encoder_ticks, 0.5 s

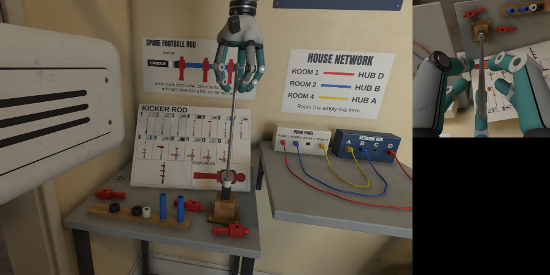R joints 14 24 103 0 52 -51, 570 -130 375, 0 0 -100, 80 60 -1, 41, tips 0 -28 147, 27 -9 147, 17 23 146, -17 23 146, -27 -9 147. Torso joints 813. Base. Camera 15 -215 422, 92 25 -31, 28 -96 5
2210,2327,3224,2045,2642,1471,41,0,-28,147,27,-9,147,17,23,146,-17,23,146,-27,-9,147,813,0,0,2048

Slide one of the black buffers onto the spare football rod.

2202,2251,3181,2046,2762,1479,43,0,-29,147,28,-9,147,17,23,147,-18,24,147,-28,-9,147,813,0,0,2048
